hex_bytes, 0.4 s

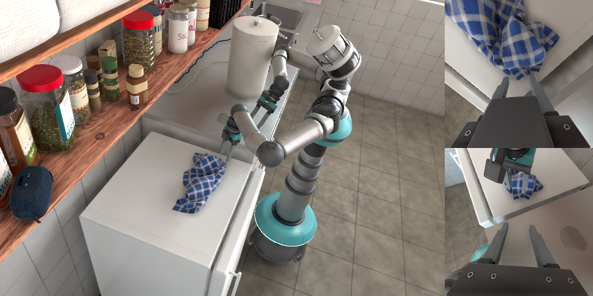R 248 943 1193, -46 79 -41, -67 0 75, 46. L 133 1016 1067, -13 99 -7, -51 0 86, 44. Camera 1926, 8 67 74, 99 -12 0

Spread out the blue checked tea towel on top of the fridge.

8337F183780080080077B8FC7567157FD82780071D
